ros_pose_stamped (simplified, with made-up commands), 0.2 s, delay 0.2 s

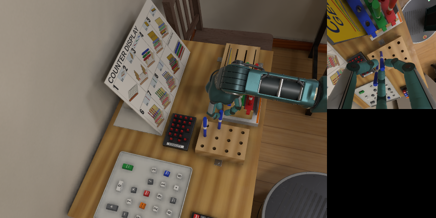R 492 95 147, 0 0 -100, -76 65 0, 19, tips 0 -18 152, 16 9 152, -16 9 152. Base. Camera 261 578 936, 40 -41 -82, -81 -58 -11
pose: {position: {x: 0.4924, y: 0.0947, z: 0.1469}, orientation: {x: 0.416, y: -0.909, z: 0.001, w: 0.000}}
gripper: {position: 0.0193}
thumb: {thumb_x: 0.0000, thumb_y: -0.0179, thumb_z: 0.1523}
index: {index_x: 0.0155, index_y: 0.0090, index_z: 0.1524}
middle: {middle_x: -0.0157, middle_y: 0.0090, middle_z: 0.1524}
base: {forward: 0.0000, left: 0.0000, turn_left: 0.000}

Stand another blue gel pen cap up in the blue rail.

pose: {position: {x: 0.4895, y: 0.0962, z: 0.1457}, orientation: {x: 0.416, y: -0.909, z: 0.001, w: -0.001}}
gripper: {position: 0.0157}
thumb: {thumb_x: 0.0000, thumb_y: -0.0149, thumb_z: 0.1523}
index: {index_x: 0.0130, index_y: 0.0075, index_z: 0.1524}
middle: {middle_x: -0.0132, middle_y: 0.0080, middle_z: 0.1523}
